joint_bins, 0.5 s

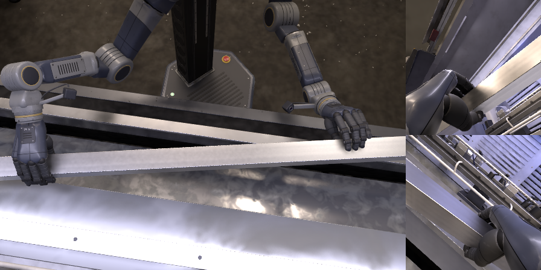R joints 84 58 -4 72 46 -84 -34, 317 -750 1113, 34 -17 -93, 79 -49 38, 29, tips 16 26 122, 21 71 124, 5 69 126, -13 70 122, -27 85 109. L joints -35 50 19 41 -24 39 9, 711 -147 1162, 88 -47 2, 3 2 -100, 30, tips 15 -23 124, 20 -68 125, 4 -69 125, -13 -68 122, -28 -88 110. Torso joints 613. Camera 722 -597 1988, -28 22 -94, 60 80 1

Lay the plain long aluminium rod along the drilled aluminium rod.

128 128 129 127 128 128 127 99 126 99 137 129 145 131 128 139 131 128 137 129 128 133 127 128 128 128 128 128 128 127 40 128 128 128 128 128 128 128 128 128 128 128 128 128 128 128 128
